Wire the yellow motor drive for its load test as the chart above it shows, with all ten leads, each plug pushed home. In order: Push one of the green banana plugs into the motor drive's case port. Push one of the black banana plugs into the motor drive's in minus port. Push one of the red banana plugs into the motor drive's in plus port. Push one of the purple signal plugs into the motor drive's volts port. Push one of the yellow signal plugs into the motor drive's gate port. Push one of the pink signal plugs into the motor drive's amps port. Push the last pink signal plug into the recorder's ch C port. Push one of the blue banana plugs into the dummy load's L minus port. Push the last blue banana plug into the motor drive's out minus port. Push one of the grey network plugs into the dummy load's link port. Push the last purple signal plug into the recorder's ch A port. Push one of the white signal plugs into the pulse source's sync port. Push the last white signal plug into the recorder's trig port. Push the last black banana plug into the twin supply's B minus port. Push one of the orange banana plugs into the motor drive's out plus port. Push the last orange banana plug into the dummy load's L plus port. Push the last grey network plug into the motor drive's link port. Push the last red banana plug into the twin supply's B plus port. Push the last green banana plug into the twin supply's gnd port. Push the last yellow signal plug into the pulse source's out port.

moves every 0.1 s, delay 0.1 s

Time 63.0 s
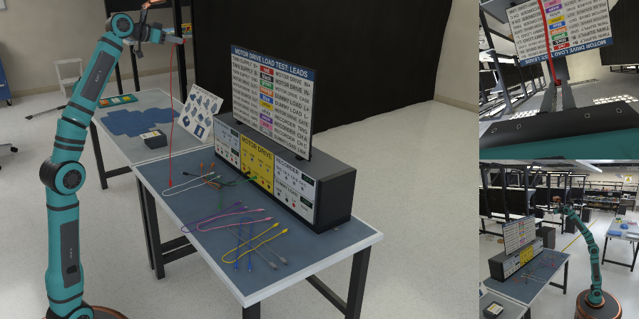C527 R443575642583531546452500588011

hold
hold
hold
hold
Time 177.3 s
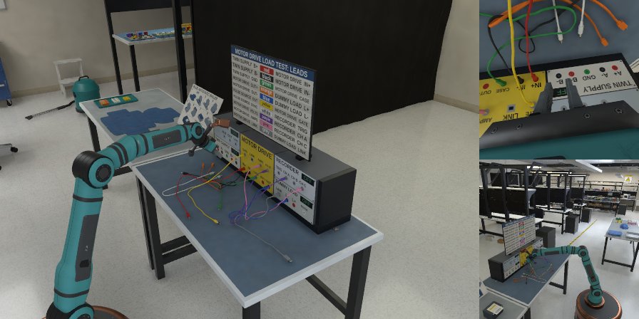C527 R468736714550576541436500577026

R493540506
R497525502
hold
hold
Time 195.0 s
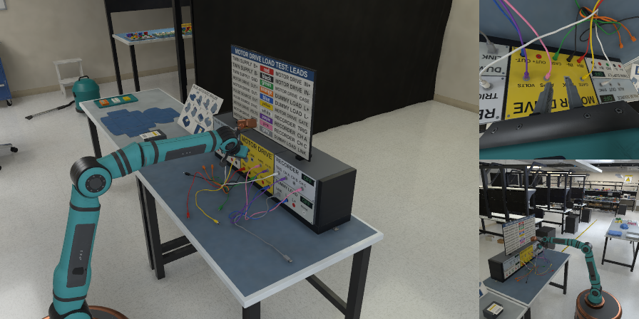C527 R498716667530574561410501543026

R449499543498471502500
R449499543498472501500
R449499543498472501500
R449499542498472501500
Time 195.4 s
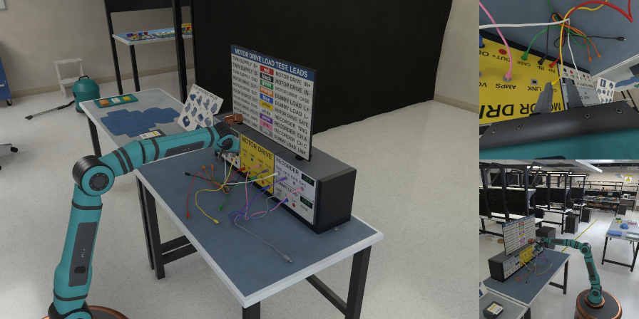C527 R483716680510576565401501515026

R450499542498472501500
R450500541498472501500
R450499541498472500500
R450500540498472500500
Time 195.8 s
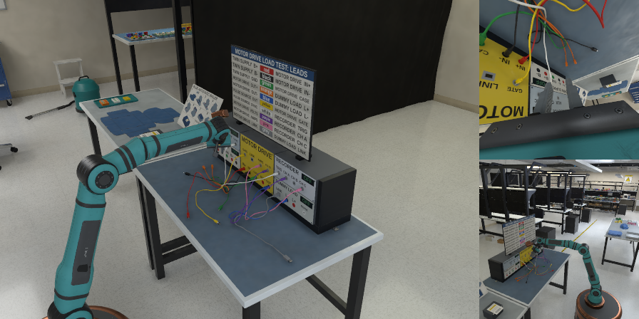C527 R470716691494577563400501490026

R450500540498472500500
R450500540498472500500
R450504540498472500500
R451509540498472500500
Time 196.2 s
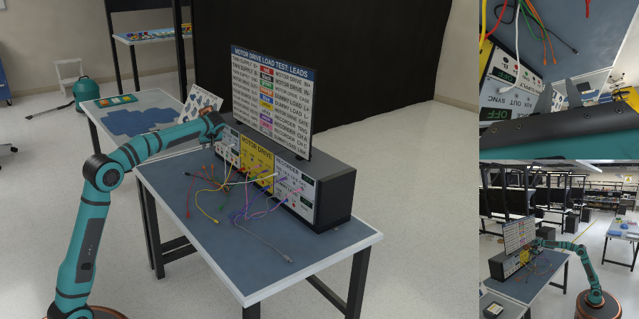C527 R453716705475579556409501459026

R452523538498472499500
R455537536498473499500
R459551532498476499500
R464560528498479500500
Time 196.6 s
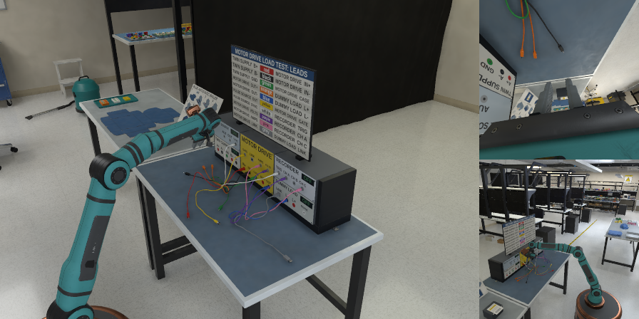C527 R438722717462581545425501434026

R470565523499483500500
R475563518499486500500
R483555512500490500500
R489543507
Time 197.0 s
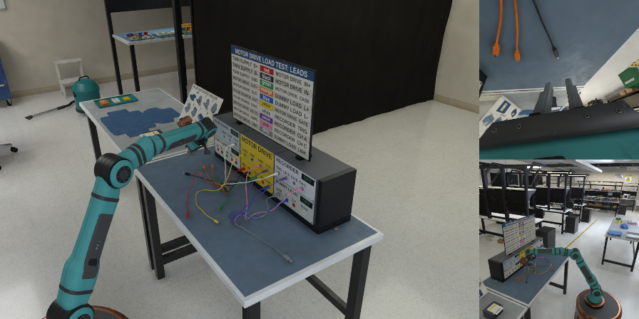C527 R428741725454582535439500421026

R495527502
R498514500500499500500
hold
hold
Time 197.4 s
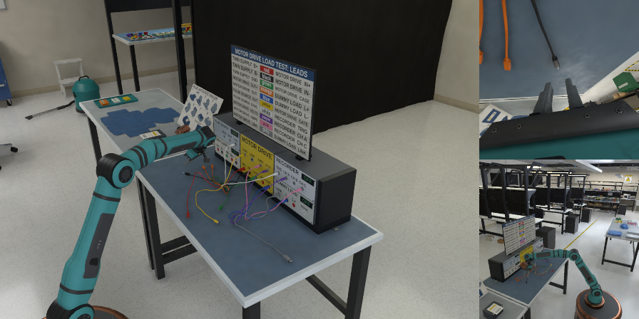C527 R425752727452582533443500418026

hold
hold
R500502499503500503500
R499507500505499508500
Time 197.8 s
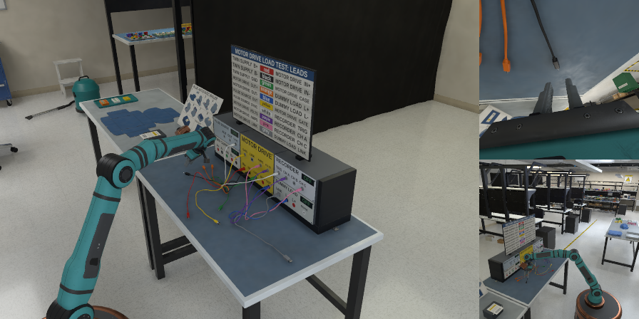C527 R425753727452582532444500417026

R498514501509499513500
R497518502512499517500
R496521502513499519500
R496522501513499518500
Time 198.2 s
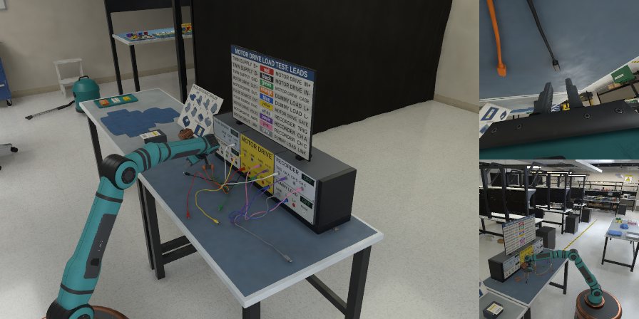C527 R425756727444574537444500417026

R498524500510499514500
R499525500506499509500
R499518499503499505500
R499510499
